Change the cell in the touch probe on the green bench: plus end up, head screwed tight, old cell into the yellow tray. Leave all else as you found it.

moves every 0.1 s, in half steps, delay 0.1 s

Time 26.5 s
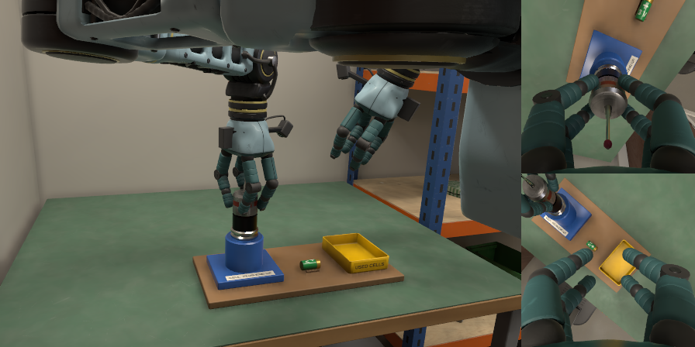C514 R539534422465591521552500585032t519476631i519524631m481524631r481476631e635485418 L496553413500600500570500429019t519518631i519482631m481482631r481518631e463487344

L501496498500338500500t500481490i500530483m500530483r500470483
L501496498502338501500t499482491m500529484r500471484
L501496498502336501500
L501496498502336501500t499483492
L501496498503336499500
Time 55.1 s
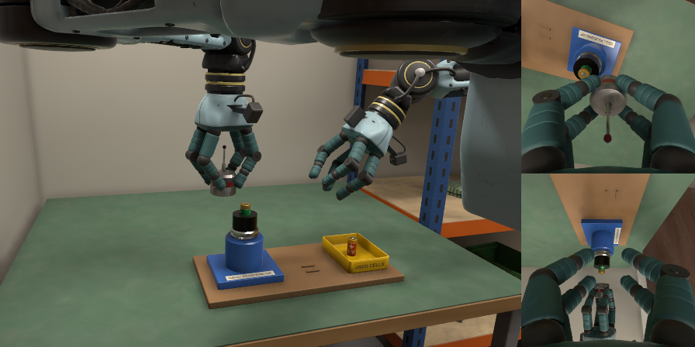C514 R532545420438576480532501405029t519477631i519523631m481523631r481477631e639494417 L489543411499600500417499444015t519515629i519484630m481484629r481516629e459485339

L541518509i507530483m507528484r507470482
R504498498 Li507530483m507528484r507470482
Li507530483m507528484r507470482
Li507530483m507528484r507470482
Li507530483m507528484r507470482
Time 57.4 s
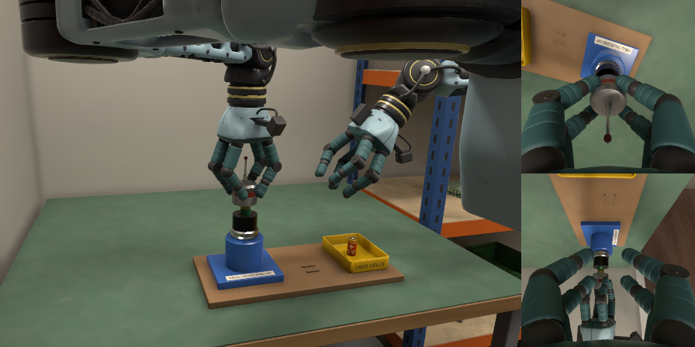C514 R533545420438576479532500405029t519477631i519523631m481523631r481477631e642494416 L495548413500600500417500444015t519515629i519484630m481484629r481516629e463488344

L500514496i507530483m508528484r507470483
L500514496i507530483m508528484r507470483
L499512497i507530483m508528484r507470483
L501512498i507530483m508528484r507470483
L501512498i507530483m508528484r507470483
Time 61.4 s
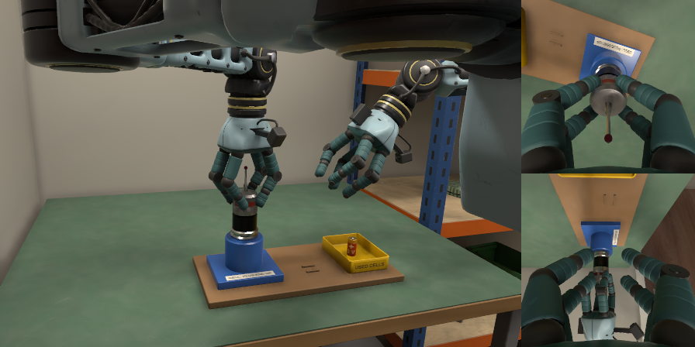C514 R533545421438576479532500405029t519477631i519523631m481523631r481477631e642494416 L496551413500600500417500444015t519515629i519484630m481484629r481516629e463489344

L500502496i508530482m508528484r508470482
L500506496i508530482m508528484r508470482
L500508496i508530483m508528484r508470483
Li508530483m508528484r508470483
L502506497i508530483m508528484r508470483
L500504493i508530483m508528484r508470483
L500502496i508530483m508528484r508470483
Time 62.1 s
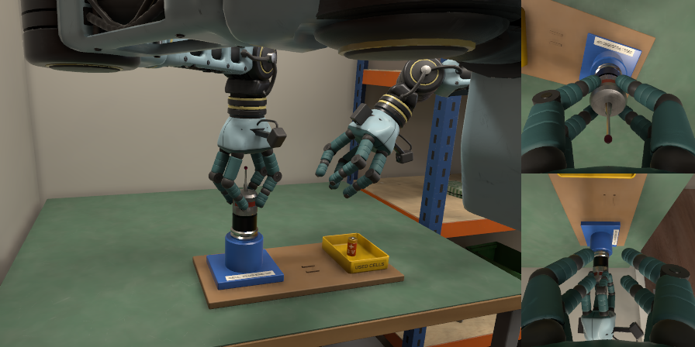C514 R534545420438576479532500405029t519477631i519523631m481523631r481477631e642494416 L496551413500600500417500444015t519515629i519484630m481484629r481516629e463489344

L499502497i508530483m508528484r508470483
Li508530483m508528484r508470483
Li508530483m508528484r508470483
L499504497i508530483m508528484r508470483
L498502496i508530483m508528484r508470483
L496500495i508530483m508528484r508470483
L495500497i508530483m508528484r508470483
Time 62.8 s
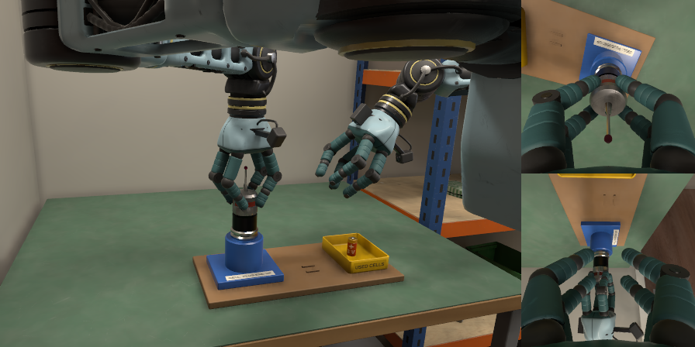C514 R534545420438576479532500405029t519477631i519523631m481523631r481477631e642494416 L496551413500600500417500444015t519515629i519484630m481484629r481516629e463489344

L497498498i508530483m508528484r508471483
Li508530483m508528484r508471483
Li508530483m508528484r508471483
L498500499i508530483m508528484r508470483
L499502497i508530483m508528484r508470483
L499504497i508530483m508528484r508470483
L499506497i508530482m508528484r508470482
L498506499i508530483m508528484r508470483
L496504500i508530483m508528484r508470483
L497502501i508530483m508528484r508470483
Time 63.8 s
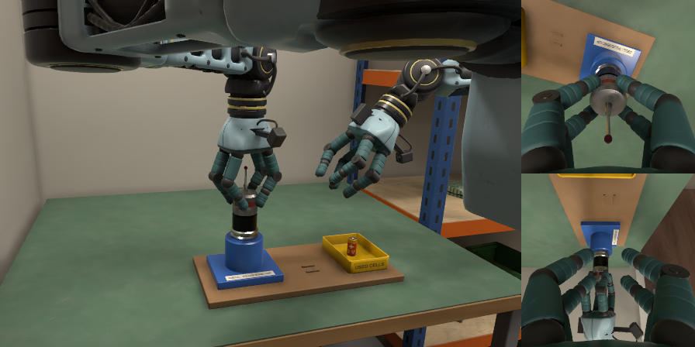C514 R534545420438576479532500405029t519477631i519523631m481523631r481477631e642494416 L496551413500600500417500444015t519515629i519484630m481484629r481516629e463489344

L499500502i508530482m508528484r508470482
Li508530482m508528484r508470482
L499498502i508530482m508528484r508470482
Li508530482m508528484r508470482
L499500497i508530482m508528484r508470482
Li508530482m508528484r508470482
L499502497i508530482m508528484r508470482
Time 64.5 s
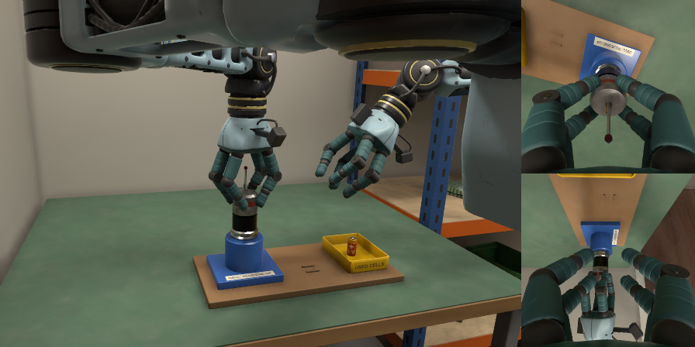C514 R533545420438576479532500405029t519477631i519523631m481523631r481477631e642494416 L496551413500600500417500444015t519516629i519484630m481484629r481516629e463489344

Li508530482m508528484r508470482
L500504500i508530482m508528484r508470482
L502504501i508530482m508528484r508470482
L504500500i508530482m508528484r508470482
Li508529482m508528484r508470482
Li508529482m508528484r508470482
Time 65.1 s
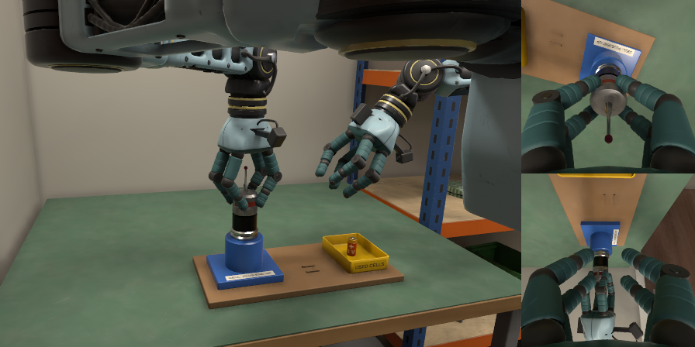C514 R533545420438576479532500405029t519477631i519523631m481523631r481477631e642494416 L496551413500600500417500444015t519516629i519485630m481485629r481516629e463489344

L504498498i508529482m508528484r508470482
L504496498i508529483m508528484r508470482
L504498498i508529483m508528484r508470482
L504500498i508529483m508528484r508470482
L504502498i508529483m508528484r508470482
L502502497i508529483m508528484r508470482
L504504498i508529483m508528484r508470482
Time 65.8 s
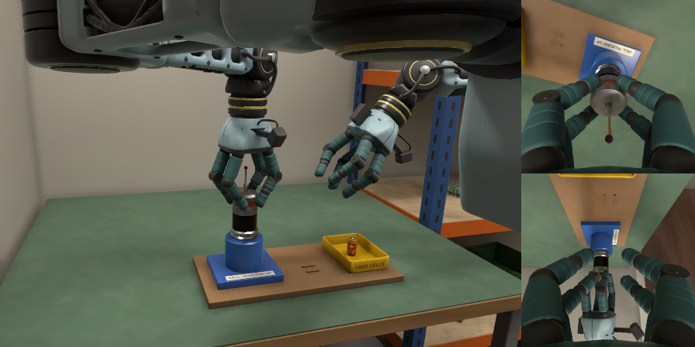C514 R533545420438576479532500405029t519477631i519523631m481523631r481477631e642494416 L496551413500600500417500444015t519516629i519485629m481485629r481516629e463489344

Li508529483m508528484r508470482
L506500494i508529483m508528484r508470482
L503498495i508529483m508528484r508470482
L502500497i508529483m508528484r508470482
L500502496i508529483m508528484r508470482
Li508529483m508528484r508470482
L500504496i508529483m508528484r508470482
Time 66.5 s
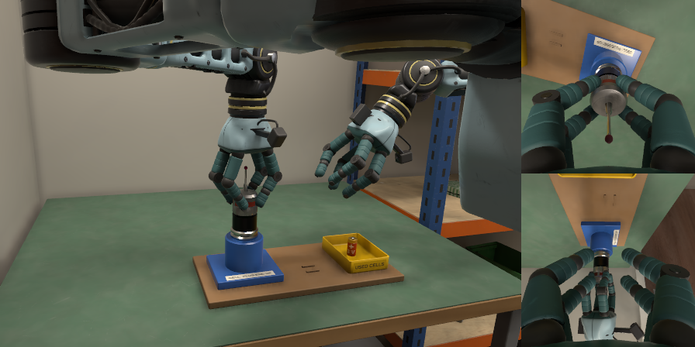C514 R533545421438576479532500405029t519477631i519523631m481523631r481477631e642494416 L496551413500600500417500444015t519516629i519485629m481485629r481516629e463489344

Li508529483m508528484r508470482
L501502494i508529483m508528484r508470482
L500500493i508529483m508528484r508470482
L499502494i508529483m508528484r508470482
L499502497i508529483m508528484r508470482
Li508529483m508528484r508470482
L499504497i508529483m508528484r508470482
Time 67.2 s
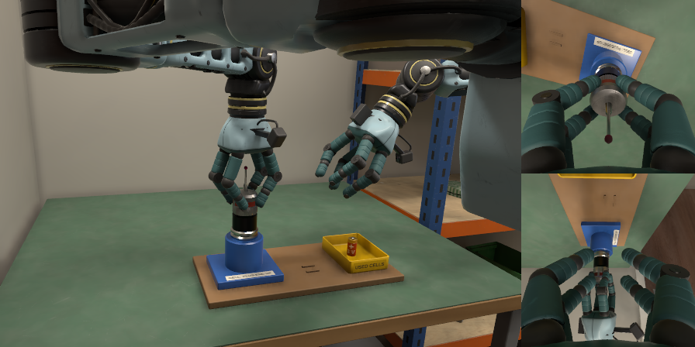C514 R534545421438576479532500405029t519477631i519523631m481523631r481477631e642494416 L496551413500600500417500444015t519516629i519485629m481485629r481516629e463489344

Li508529483m508528484r508470482
L497500493i508529483m508528484r508470482
L495500492i508529483m508528484r508470482
Li508529483m508528484r508470482
L494498494i508529483m508528485r508470483
L498498496i508529483m508528485r508470483
